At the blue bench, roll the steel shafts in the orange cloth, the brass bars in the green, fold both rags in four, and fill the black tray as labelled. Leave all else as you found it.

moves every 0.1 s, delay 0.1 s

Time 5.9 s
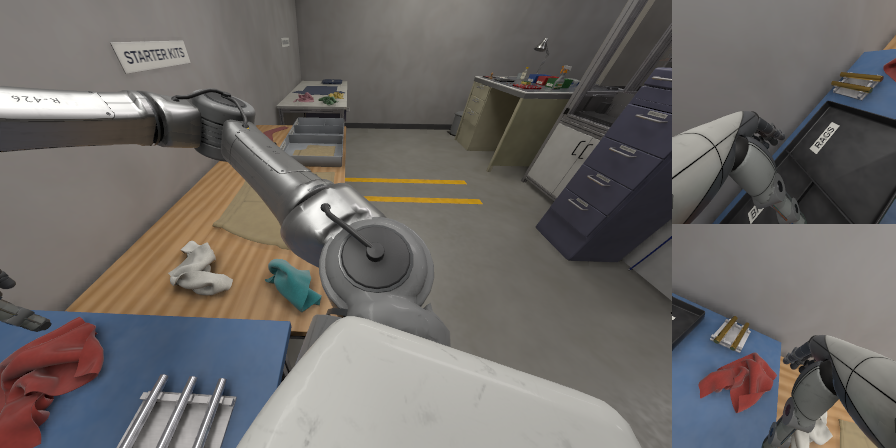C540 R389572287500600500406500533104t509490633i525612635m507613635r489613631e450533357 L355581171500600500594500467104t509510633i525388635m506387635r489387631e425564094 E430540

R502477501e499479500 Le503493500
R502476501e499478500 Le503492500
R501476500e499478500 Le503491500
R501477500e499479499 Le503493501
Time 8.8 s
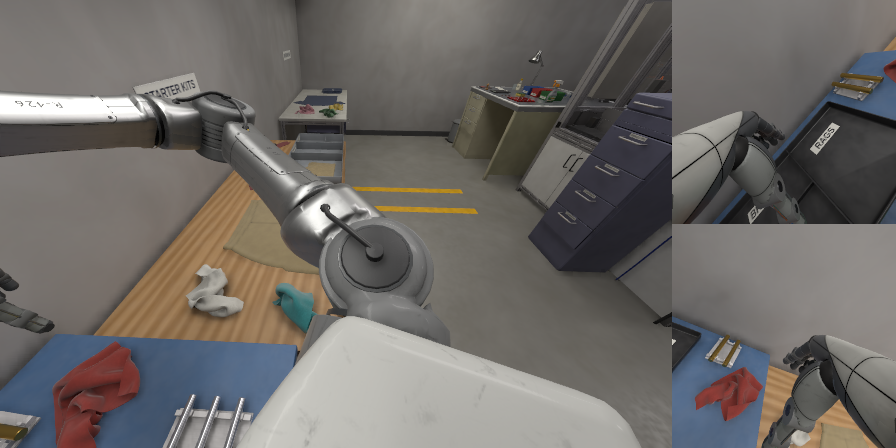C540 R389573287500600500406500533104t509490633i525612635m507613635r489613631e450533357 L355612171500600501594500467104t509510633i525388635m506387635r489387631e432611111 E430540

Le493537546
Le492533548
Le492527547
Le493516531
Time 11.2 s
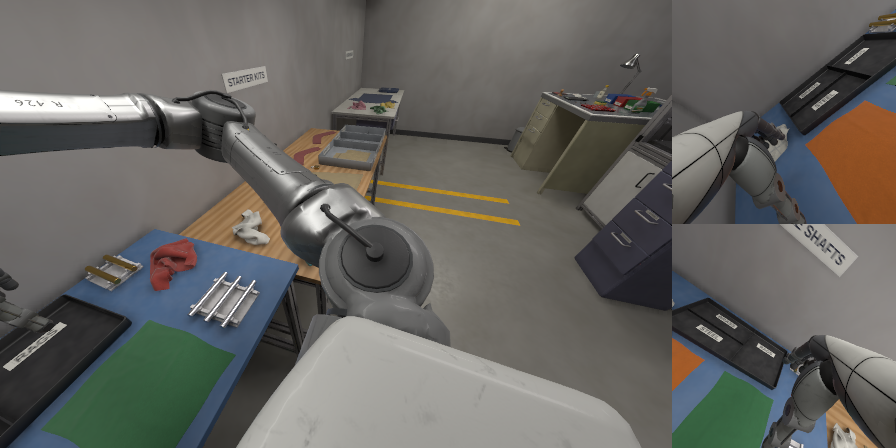C540 R389573287500600500406500533104t509490633i525612635m507613635r489613631e449533358 L355612172500600500594500467104t509510633i525388635m506387635r489387631e428626133 E430540

B472520518
B481513512
B490507506
hold
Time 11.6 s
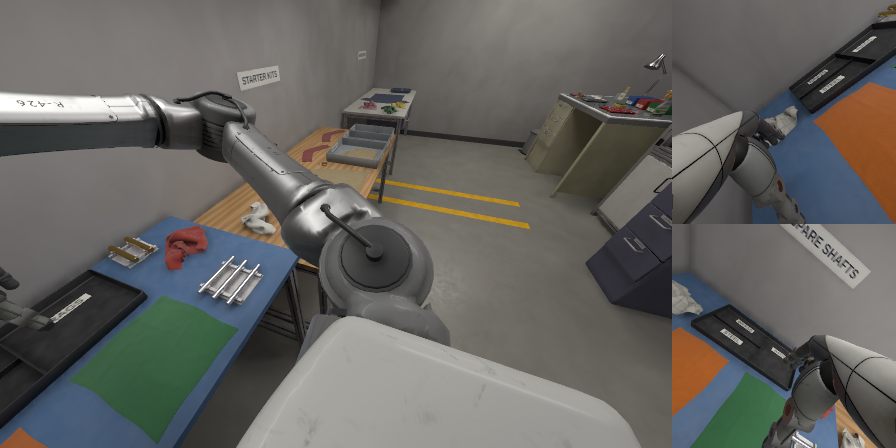C540 R389573287500600501406500533104t509490633i525612635m507613635r489613631e449533359 L355612172500600500594500467104t509510633i525388635m506387635r489387631e427626135 E430540

hold
hold
hold
hold
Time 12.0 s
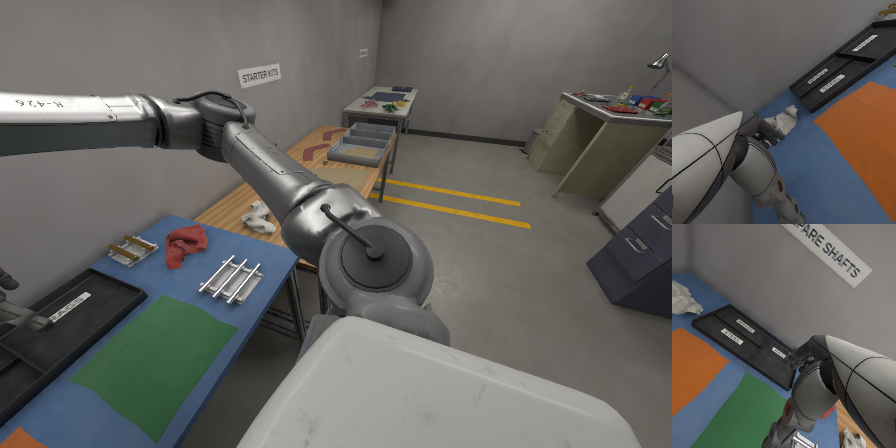C540 R389573286500600500406500533104t509490633i525612635m507613635r489613631e450533356 L355612171500600500594500467104t509510633i525388635m506387635r489387631e429626132 E430540

hold
hold
hold
L501499501 E504500
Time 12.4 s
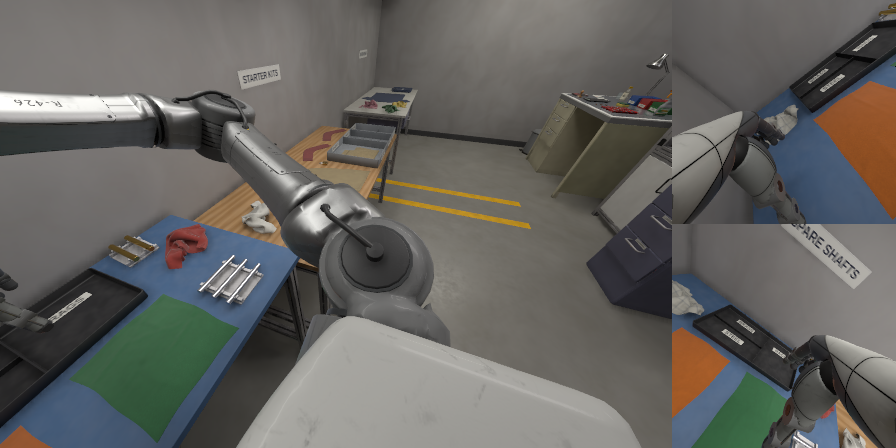C540 R389573287500600500406500533104t509490633i525612635m507613635r489613631e450533357 L355612171500600500594500467104t509510633i525388635m506387635r489387631e428626132 E430540

E520502
E548506
E582510
R502499500 E615513
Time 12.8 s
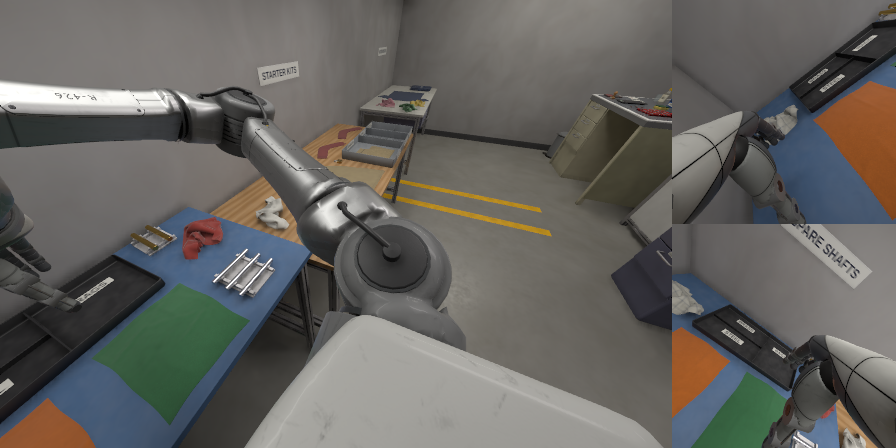C541 R399572303500600500412500547104t509490633i525612635m507613635r489613631e469532364 L348612194500600500588500453104t509510633i525388635m506387635r489387631e415626144 E439541

E639516
E653517
E655518
E644517
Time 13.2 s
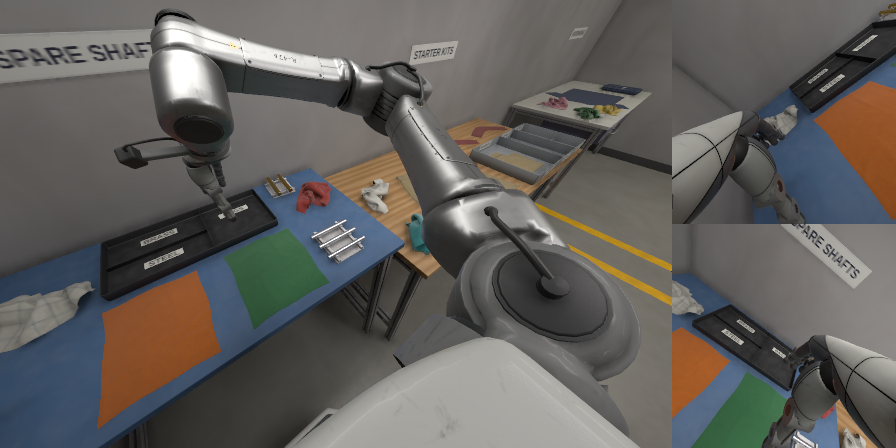C545 R459571348500600500453500588104t509490633i525612635m507613635r489613631e551531359 L355610287500600500547500412104t509510633i525388635m506387635r489387631e383624208 E473545

E622514
E590510
E554506
hold
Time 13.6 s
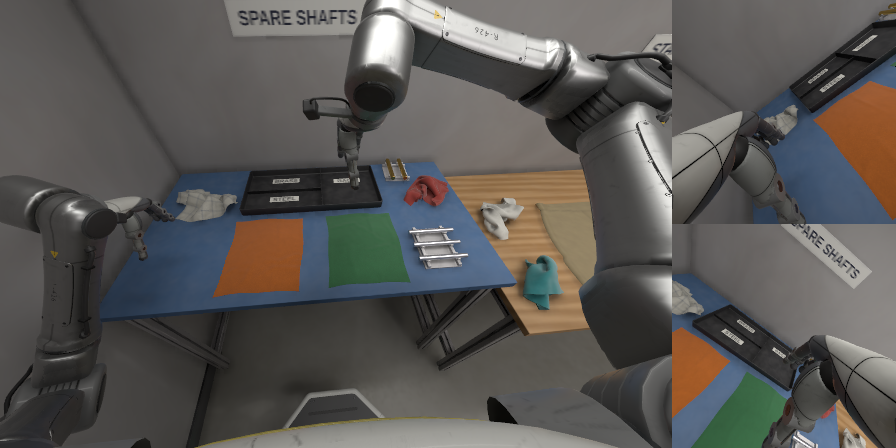C548 R514570356500600500495500600104t509490633i525612635m507613635r489613631e602530327 L394609345500600500505500400104t509510633i525388635m506387635r489387631e385623262 E498548

hold
hold
hold
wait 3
R499501497499500502500
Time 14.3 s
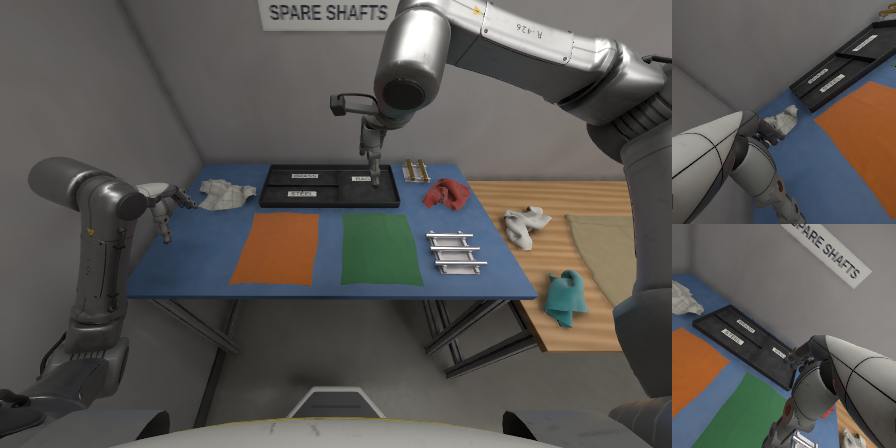C548 R518570356500600500498500600104t509490633i525612635m507613635r489613631e605530323 L398609348500600500501500400104t509510633i525388635m506387635r489387631e386623266 E500548

R495505493496500505500
R489509487493500510500e502513501
R483513480489501516500e504518500
R477514472484503522500e507523499
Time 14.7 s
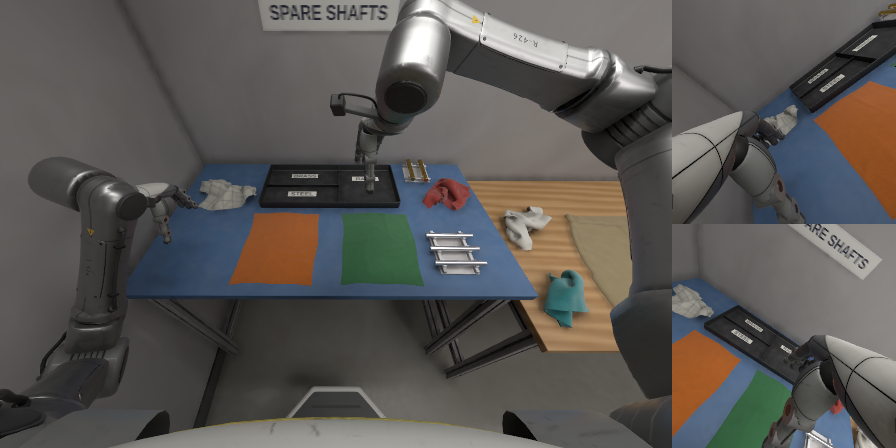C548 R513573351487599490498510600104t509490633i525612635m507613635r489613631e606534323 L398609348500600500501500400104t509510633i525388635m506387635r489387631e387623266 E500548

R472513466478505527500e508528498
R468508460473507531500e512533496
R466500456467510535500e513541494
R467487456460514539500e516546490
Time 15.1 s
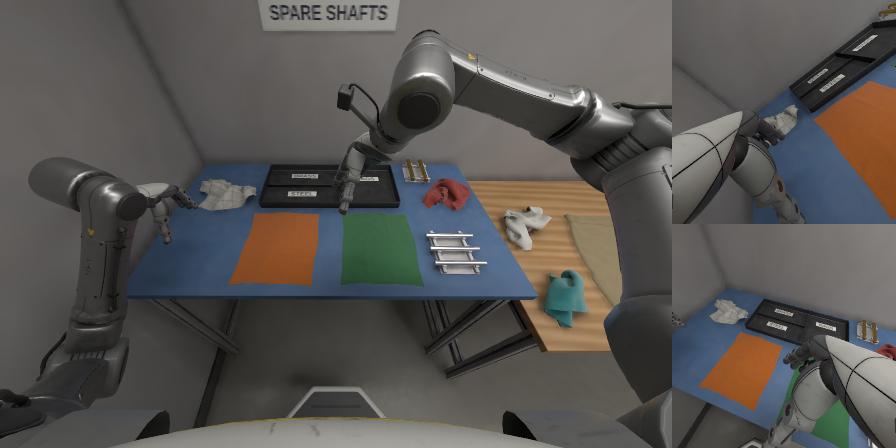C548 R498576334448576461497544590104t509490633i525612635m506613635r489613631e610546322 L398609348500600500501500400104t509510633i525388635m506387635r489387631e387623266 E500548

R471474461452518542500e516551486
R478460471445522543500e516553482
R489451487438525542500e517557477
R503447506431526541500e516560472
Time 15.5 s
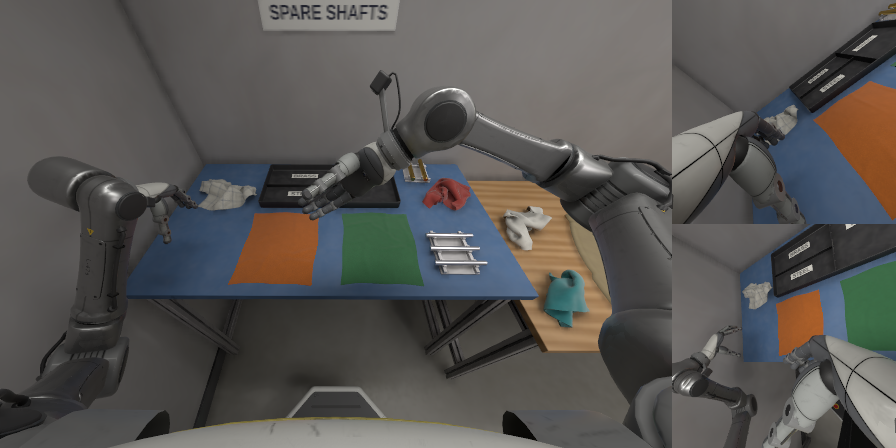C548 R487558322411499454478589540104t509490633i525612635m506613635r489613631e617566316 L398609348500600500501500400104t509510633i525388635m506387635r489387631e386623266 E500548

R518454526426527540500e516561466
R532470543423526539500e517561459
R545492555420525538500e516560453
R554519560418524536500
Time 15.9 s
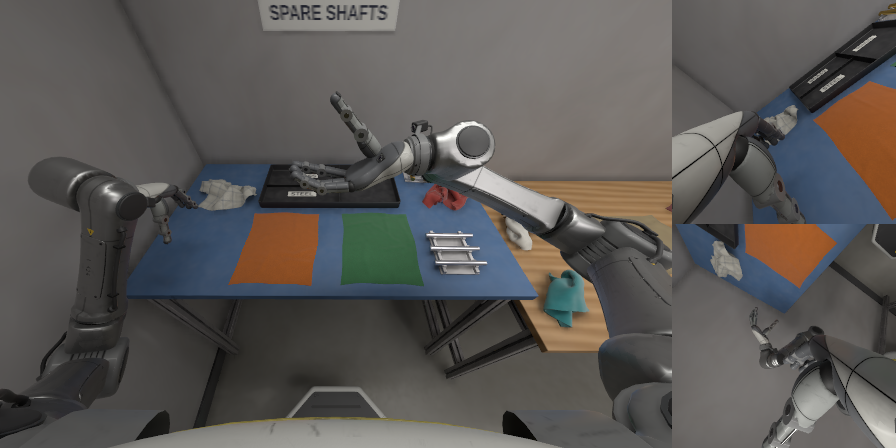C548 R498543341425440528434566463104t509490633i525612635m506613635r489613631e624587301 L398609348500600500501500400104t509510633i525388635m506387635r489387631e386623266 E500548

R560546558417523535500
R565571550417524535500
R569589539419526535500
R573595526423529534500
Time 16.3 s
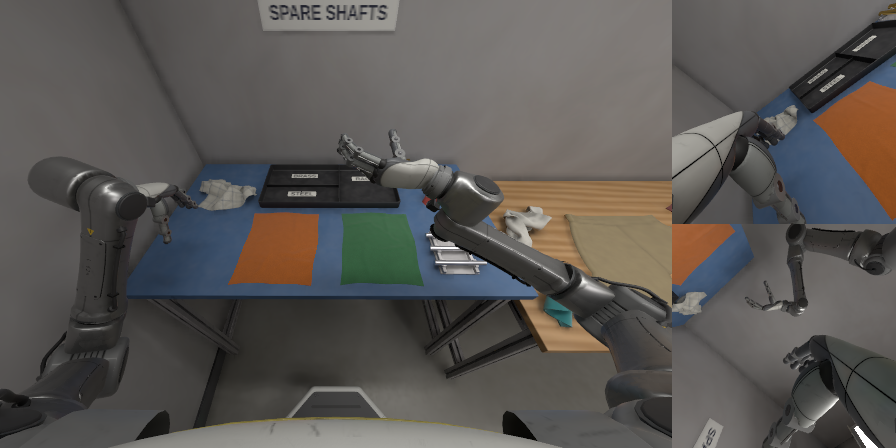C548 R525570366466494594410475465104t509490633i525612635m506613635r489613631e630605278 L398609348500600500501500400104t509510633i525388635m506387635r489387631e386623266 E500548

R574589513431531530500e509520448
R574576502440533526500e509510458
R572561494448533521500e509502468
R568545488456533517500e510496477
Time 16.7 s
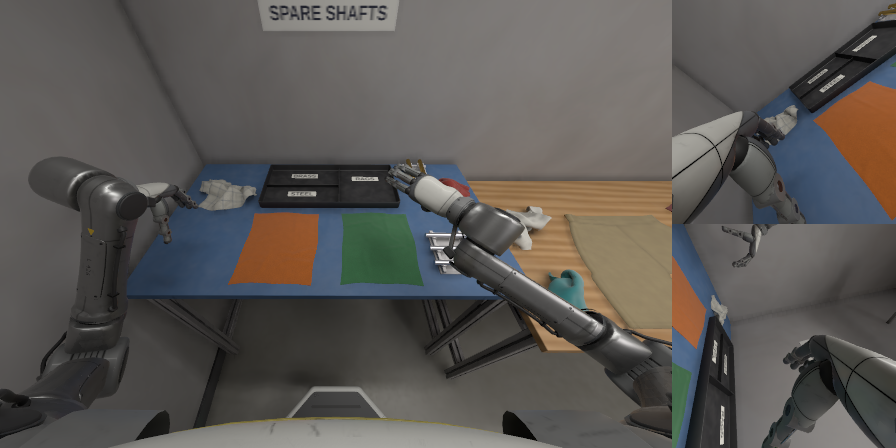C548 R556605369492567574428445542104t509490633i525612635m506613635r489613631e635609260 L398609349500600500501500400104t509510633i525388635m506387635r489387631e386623266 E500548

R563533483462531514500e510493484
R557524479467529511500e510491488
R550517476471527509500e509490491
R543511474475525507500e508489493
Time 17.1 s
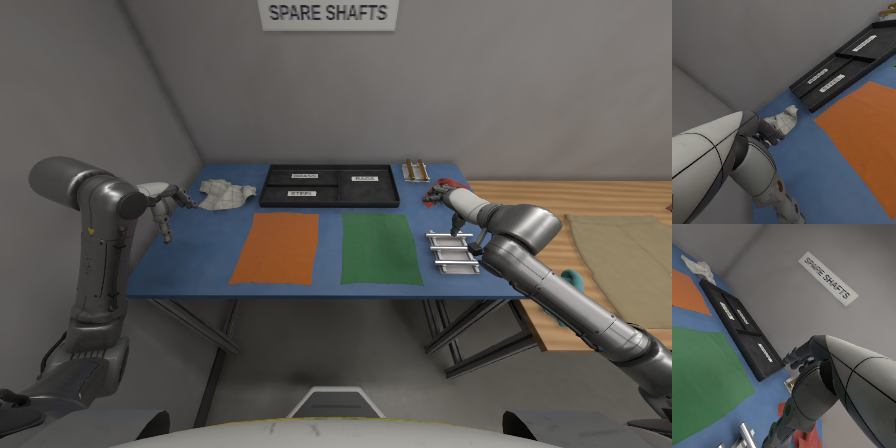C548 R580618360500593536463467587104t509490633i525612635m506613635r489613631e640605253 L398609349500600500501500400104t509510633i525388635m506387635r489387631e386623266 E500548

R536508473478522505500e507490495
R530506474481519503500e507491497
R523503477485515502500e506492498
R518501481488512501500e504493499
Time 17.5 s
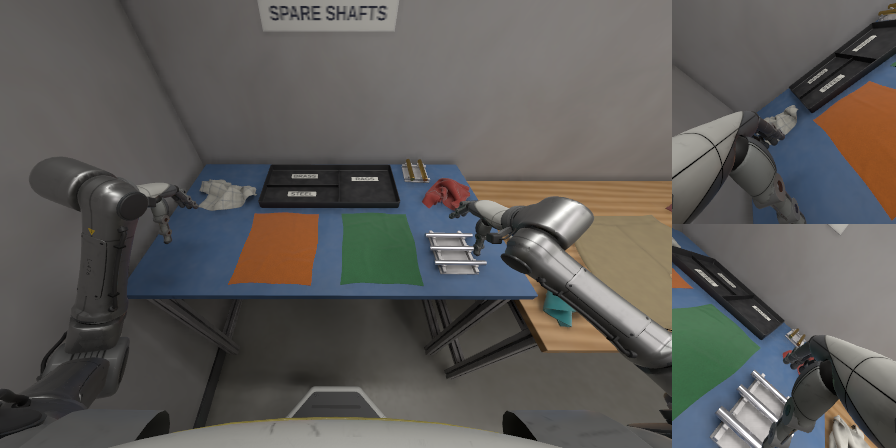C548 R593621349500600510490490599104t509490633i525612635m506613635r489613631e643602250 L398609349500600500501500400104t509510633i525388635m506387635r489387631e386623267 E500548

R514500485491509500500e503494500
R509500489494506500500e502496501
R504499494497503500500
hold
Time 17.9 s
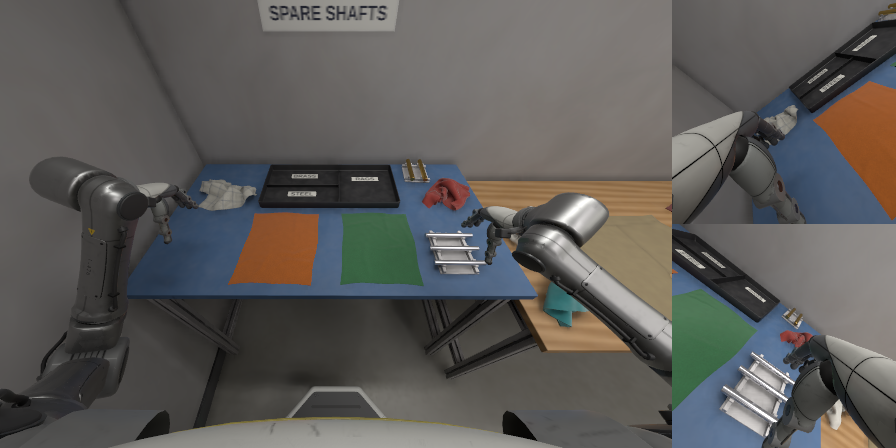C548 R597622344500600500499500600104t509490633i525612635m506613635r489613631e644600249 L398609349500600500501500400104t509510633i525388635m506387635r489387631e386623266 E500548

hold
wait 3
R500499498
R499499498
R499499498
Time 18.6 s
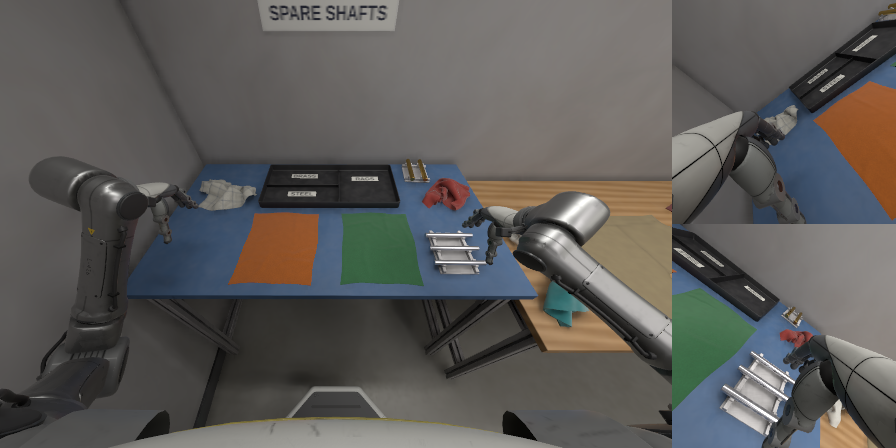C548 R597622344500600500499500600104t509490633i525612635m506613635r489613631e644600249 L398609349500600500501500400104t509510633i525388635m506387635r489387631e386623266 E500548

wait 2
Rt500503501i500497501m500496500r500497500
R500501499t501507501i500493501m500493500r500493500
R500503499t501509500i500490500m500490500r500490500
R500506499t502510500i500490499m500490500r500489500
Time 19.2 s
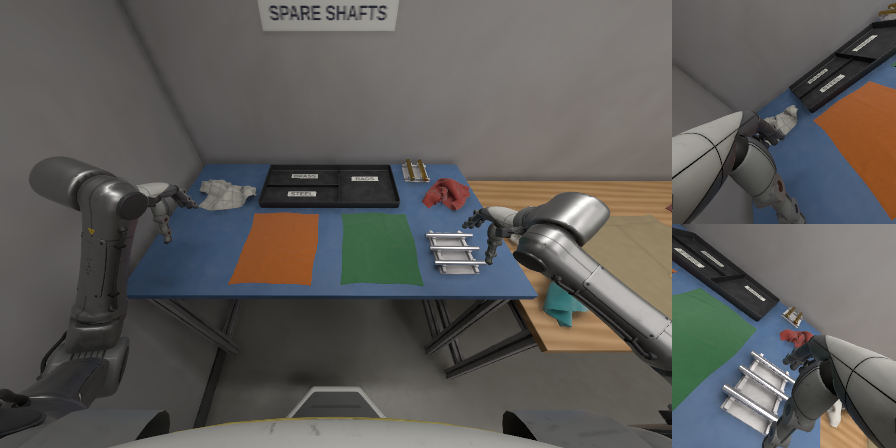C548 R597622344500600500499500600095t509495634i525606636m506607635r489608631e643601248 L398609349500600500501500400104t509510633i525388635m506387635r489387631e386623266 E500548

R500507499t502509500i500491499m500490500r500490500
R499508499t502510500i500491500m500489500r500490500
R499508499t502510500i500490500m500489500r500490500
R500509499t502510500i500490500m500489500r500489500
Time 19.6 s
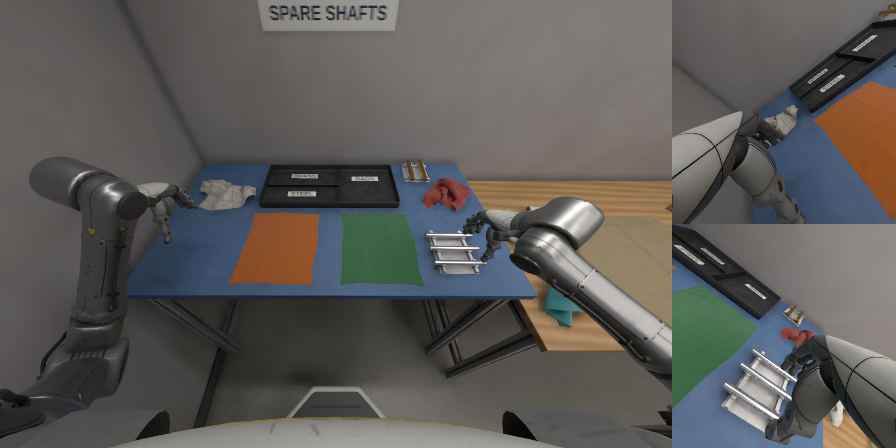C548 R597625344500600500499500600070t512508634i525594635m506594635r489594631e643602247 L398609349500600500501500400104t509510633i525388635m506387635r489387631e386623266 E500548

R500509498t502510500i500490500m500489500r500489500
R500509498t502510500i500489500m500489500r500489500
R500508499t502509500i500489500m500490500r500490500
R500508499t501508500i500495500m500495500r500495500
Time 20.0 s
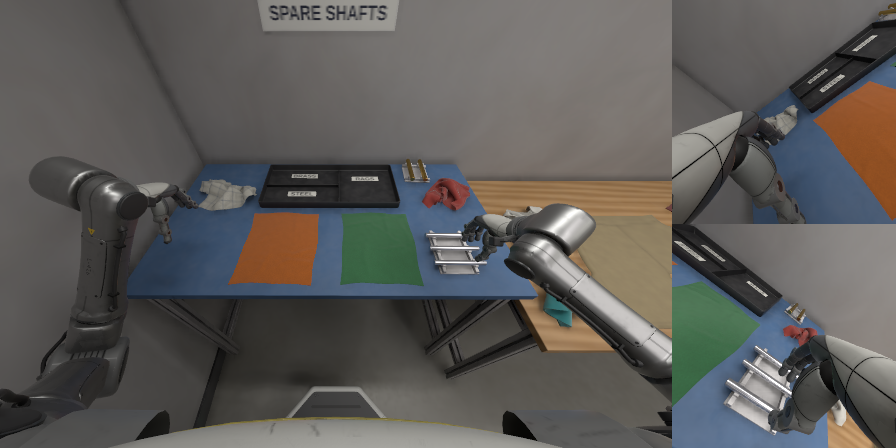C548 R597629344500600500499500600044t514520634i525580635m506579635r489580631e642604246 L398609349500600500501500400104t509510633i525388635m506387635r489387631e386623266 E500548

R499508499t500502500i500496500m500497500r500496500
R500509499t500503500
R500508499m500498500r500499500
R500508499500500500500t501510498i500494499m500496499
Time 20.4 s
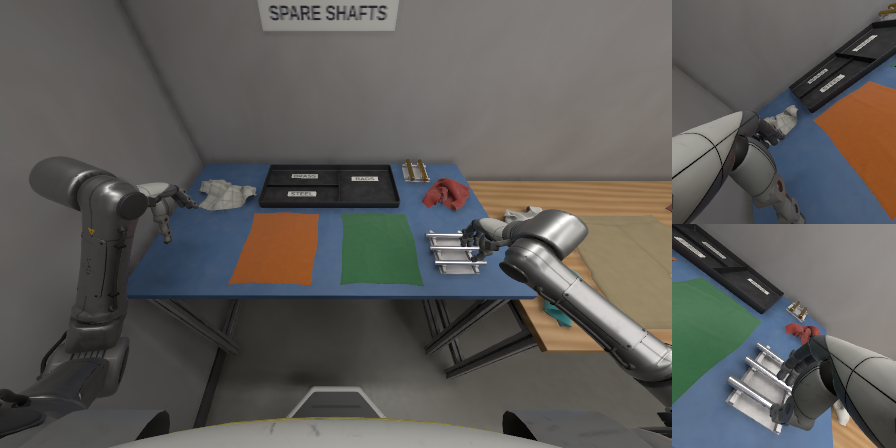C548 R597633344500600500499500600033t514525634i525575635m506575635r489575631e641606245 L398609349500600500501500400104t509510633i525388635m506387635r489387631e386623266 E500548

R499508499t500501500i501500500m501500500
R500509499i500501500m500501500
R500509499
R500509499
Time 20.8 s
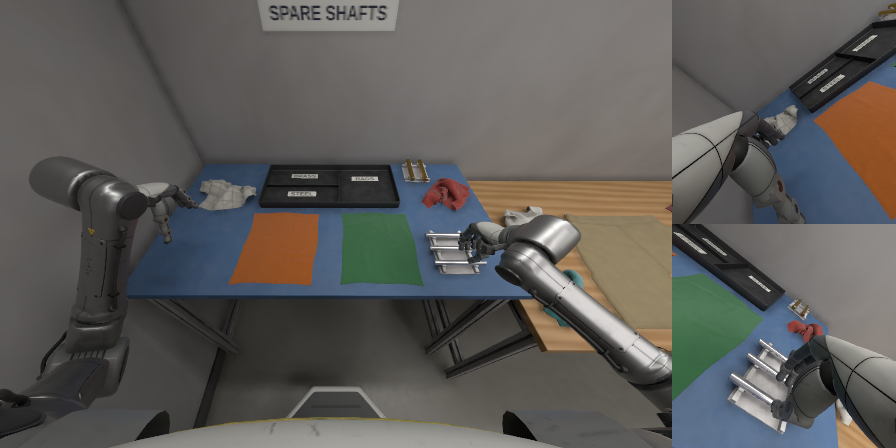C548 R597637344500600500499500600030t515528634i525574635m507574635r489575631e639608244 L398609349500600500501500400104t509510633i525388635m506387635r489387631e386623266 E500548

R499507499
R500506499
R500504499
R500502499
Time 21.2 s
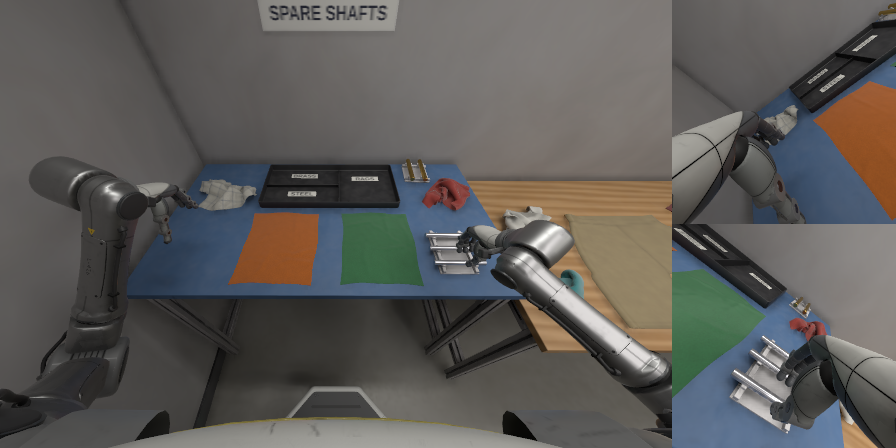C548 R597640344500600500499500600031t515527634i525574635m506575635r489575631e639609243 L398609349500600500501500400104t509510633i525388635m506387635r489387631e386623266 E500548

hold
R500500499
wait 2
R500500499
R500502499
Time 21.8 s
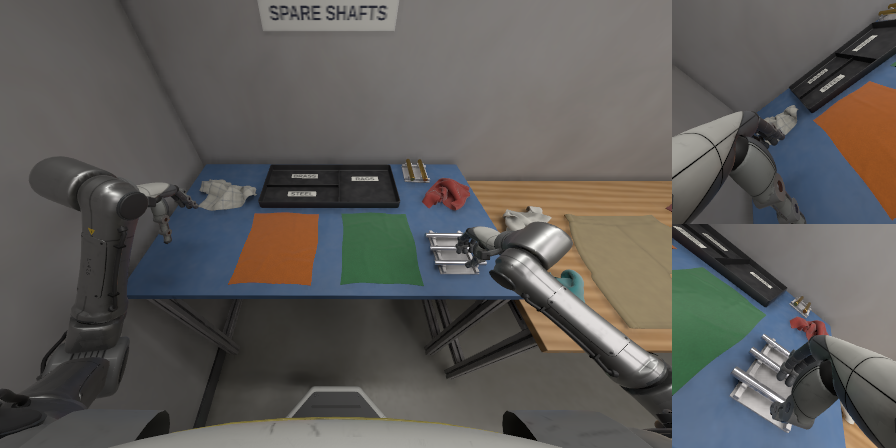C548 R597641344500600500499500600031t515527634i525574635m506575635r489575631e638609243 L398609349500600500501500400104t509510633i525388635m506387635r489387631e386623266 E500548

R500506499
R500509499
R500511500
R501513500
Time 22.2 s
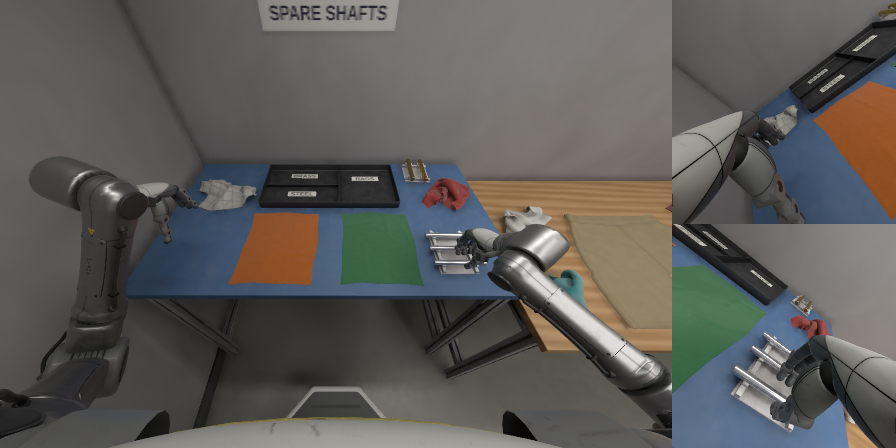C548 R597644344500600500499500600031t515527634i525574635m506575635r489575631e637611242 L398609349500600500501500400104t509510633i525388635m506387635r489387631e386623266 E500548

R501512500
R501510499
R501507499
R500505499
